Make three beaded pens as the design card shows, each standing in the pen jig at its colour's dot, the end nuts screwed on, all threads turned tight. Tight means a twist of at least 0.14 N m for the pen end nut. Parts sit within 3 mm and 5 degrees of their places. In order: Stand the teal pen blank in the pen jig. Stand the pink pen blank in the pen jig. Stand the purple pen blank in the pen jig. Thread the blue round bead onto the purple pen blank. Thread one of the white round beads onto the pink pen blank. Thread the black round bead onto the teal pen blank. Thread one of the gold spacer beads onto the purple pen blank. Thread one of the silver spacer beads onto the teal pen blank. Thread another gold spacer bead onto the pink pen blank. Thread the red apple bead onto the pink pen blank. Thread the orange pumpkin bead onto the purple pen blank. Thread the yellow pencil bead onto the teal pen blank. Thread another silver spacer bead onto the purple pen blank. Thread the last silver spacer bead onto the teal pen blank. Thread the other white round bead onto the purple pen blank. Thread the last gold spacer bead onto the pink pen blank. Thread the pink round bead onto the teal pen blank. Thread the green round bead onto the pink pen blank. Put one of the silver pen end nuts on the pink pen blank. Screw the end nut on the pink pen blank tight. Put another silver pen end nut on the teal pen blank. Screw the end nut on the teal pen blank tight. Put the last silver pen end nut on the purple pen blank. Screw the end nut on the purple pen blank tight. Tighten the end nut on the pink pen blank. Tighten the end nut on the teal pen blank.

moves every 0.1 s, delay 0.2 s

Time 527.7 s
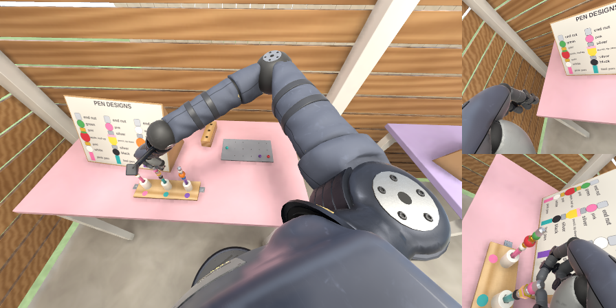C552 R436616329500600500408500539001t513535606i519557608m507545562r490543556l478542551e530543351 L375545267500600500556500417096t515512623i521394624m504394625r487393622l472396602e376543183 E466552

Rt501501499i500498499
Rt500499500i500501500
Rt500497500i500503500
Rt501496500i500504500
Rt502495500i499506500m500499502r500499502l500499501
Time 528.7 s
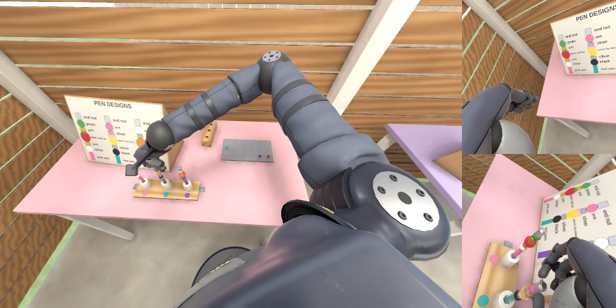C552 R436616329500600500408500539010t516529606i518564608m507543569r490540560l478539554e529543351 L375545267500600500556500417096t515512623i521394624m504394625r487393622l472396602e376543183 E466552

Rr500500502l500500502
Rt501500500r500500502
Rr500500502l501500502
Rr500500502
Rt499492502i499508500m500500501
Rt497489501i498513500r500499501l500500501
Rt498489501
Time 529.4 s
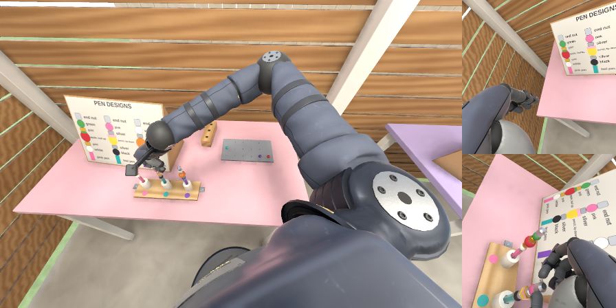C552 R436616329500600500408500539009t518529606i518564608m507543573r490541565l479539559e529543351 L375545267500600500556500417096t515512623i521394624m504394625r487393622l472396602e376543183 E466552

Rt499494499
hold
Rt501499499
R500497500
R500490500
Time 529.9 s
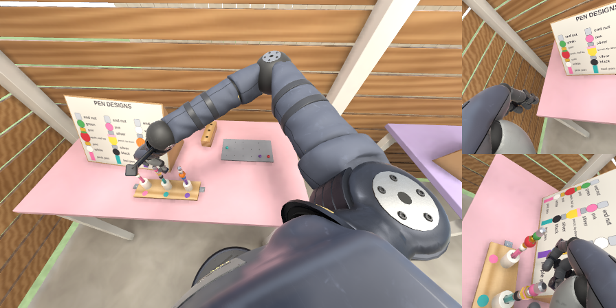C552 R436616329500600500408500539028t516517607i516577608m507543574r490540566l478539560e529543351 L375545267500600500556500417096t515512623i521394624m504394625r487393622l472396602e376543183 E466552

R501484500
R503480499
R509478498e508483499
R520476496
R528474495
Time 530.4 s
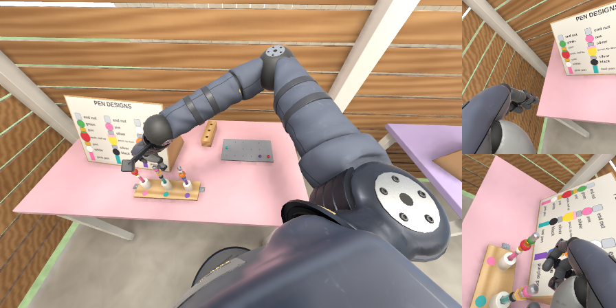C552 R437609329500600500408500539028t516517606i516577608m507543574r490540566l478539560e532538351 L375545267500600500556500417096t515512623i521394624m504394625r487393622l472396602e376543183 E466552

R532472494
R530474495499500499500
R522481496
R513489497
hold
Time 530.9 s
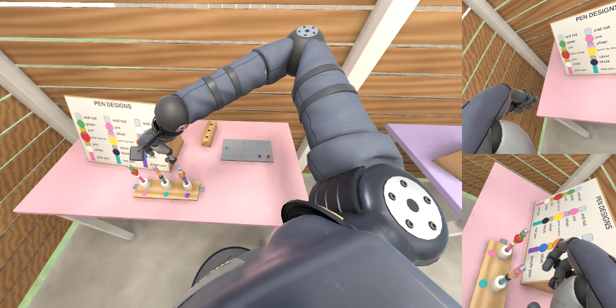C552 R451595326500600500408500539028t516517606i516577608m507543574r490540566l478539560e546530351 L375545267500600500556500417096t515512623i521394624m504394625r487393622l472396602e376543183 E466552

hold
hold
hold
hold
hold
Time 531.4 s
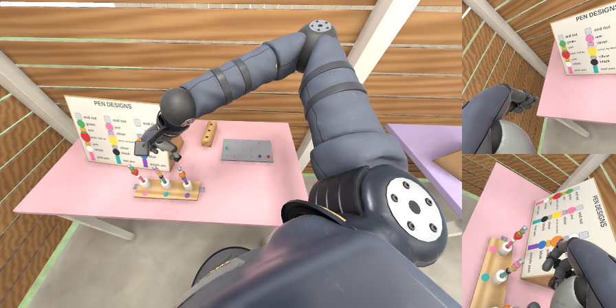C552 R453593326500600500408500539028t516517606i516577608m507543574r490540566l478539560e548530351 L375545267500600500556500417096t515512623i521394624m504394625r487393622l472396602e376543183 E466552

hold
hold
hold
hold
hold
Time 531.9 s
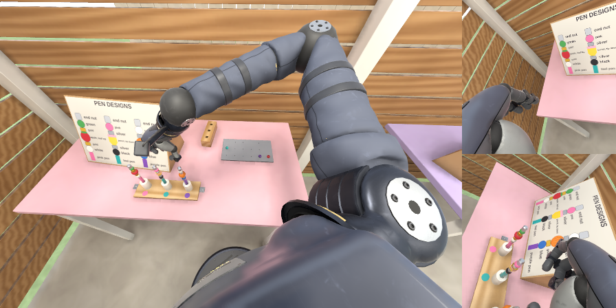C552 R453593326500600500408501539028t516517606i516577608m507543574r490540566l478539560e548530351 L375545267500600500556500417096t515512623i521394624m504394625r487393622l472396602e376543183 E466552

hold
hold
hold
hold
hold
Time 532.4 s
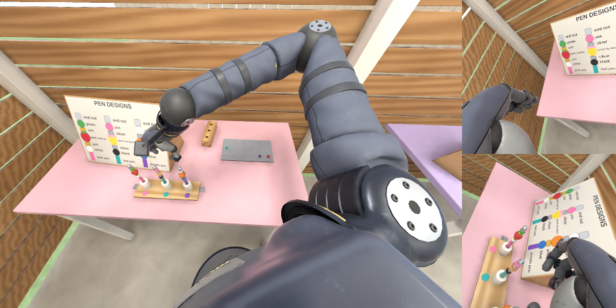C552 R453593326500600500408501539028t516517606i516577608m507543574r490540566l478539560e548530351 L375545267500600500556500417096t515512623i521394624m504394625r487393622l472396602e376543183 E466552

done
